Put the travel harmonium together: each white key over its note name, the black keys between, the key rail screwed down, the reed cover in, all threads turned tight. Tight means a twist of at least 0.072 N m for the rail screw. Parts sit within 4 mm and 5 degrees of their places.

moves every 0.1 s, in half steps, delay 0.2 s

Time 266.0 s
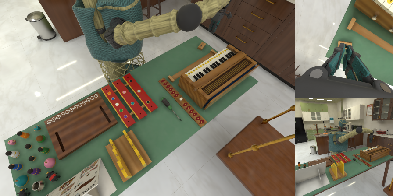C561 R627677501500600500432500426008e548600411

R574494418497510499500
R573496417499510498500
R573494417499510498500
R573494417499510498500
R572494419499510498500
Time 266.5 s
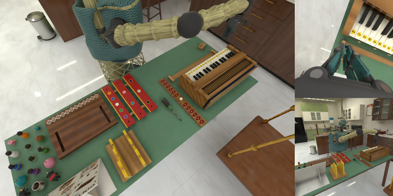C561 R647675478499600501426500433008e550606407

R568496424498510497500
R560498434496508498500
R545506451497504499500
R529510468499502498500
R514508484
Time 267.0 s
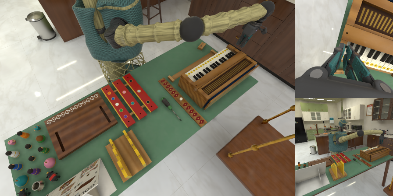C561 R666673457499600501420500440008e555613410

hold
hold
hold
hold
hold
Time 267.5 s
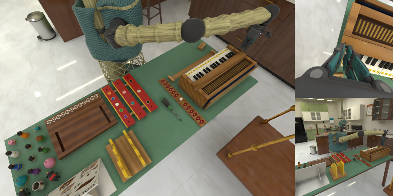C561 R669674452500600500419500441008e556615411

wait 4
R499502503
R499506503
R499510503
R499510503
R499510503
R499510503
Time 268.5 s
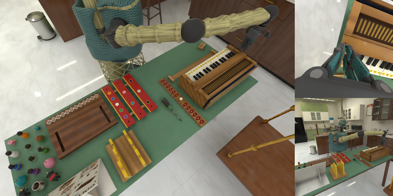C561 R669676453500600500419500441008e556616411

R500510500
R500510500
R498510501
R498510501
R500510500
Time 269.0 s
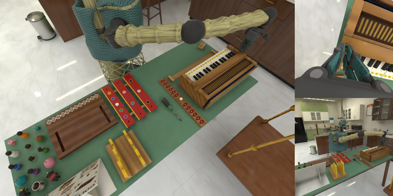C561 R669679453500600500419500441008e557617411

R500510500
R500510500
R500510500
R500510500
hold
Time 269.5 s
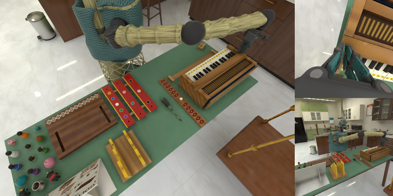C561 R669682453500600500419500441008e557618410

hold
hold
hold
hold
hold
hold
